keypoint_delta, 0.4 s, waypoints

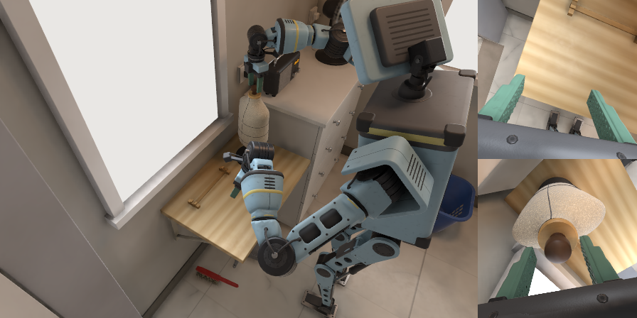R 67 721 1118, 0 100 0, 50 0 -86, 54. L 0 861 692, -30 94 14, 43 0 90, 78. Base. Camera 1865, 0 72 69, 100 0 0

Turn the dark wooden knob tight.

R561457501474491506473504507 L500500500 B500500500
